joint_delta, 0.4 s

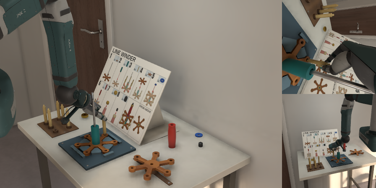R joints -45 66 113 -53 -57, 454 371 859, 68 -3 -73, 4 100 0, 3, tips 15 30 125, 17 52 126, 6 45 63. Torso joints 786. Camera 184 -971 1538, 28 87 -40, 95 -31 -3

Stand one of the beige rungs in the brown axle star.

R498518487496502497t503513496i501494497m500500500
